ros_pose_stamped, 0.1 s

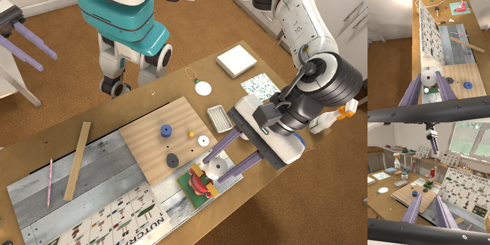R 428 44 337, 6 91 -40, 100 -7 0, 40. L 498 586 376, 44 -23 -87, -46 -89 0, 41. Base. Camera 635 518 801, -43 -9 -90, -43 90 11
right_pose: {position: {x: 0.4281, y: 0.0442, z: 0.3370}, orientation: {x: -0.610, y: -0.573, z: -0.401, w: 0.373}}
right_gripper: {position: 0.0402}
left_pose: {position: {x: 0.4983, y: 0.5858, z: 0.3762}, orientation: {x: 0.939, y: -0.230, z: 0.249, w: 0.062}}
left_gripper: {position: 0.0407}
base: {forward: 0.0000, left: 0.0000, turn_left: 0.000}

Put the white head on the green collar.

right_pose: {position: {x: 0.4279, y: 0.0442, z: 0.3371}, orientation: {x: -0.610, y: -0.573, z: -0.401, w: 0.373}}
left_pose: {position: {x: 0.4986, y: 0.5908, z: 0.3712}, orientation: {x: 0.938, y: -0.236, z: 0.248, w: 0.060}}
left_gripper: {position: 0.0311}
base: {forward: -0.0001, left: 0.0000, turn_left: 0.000}
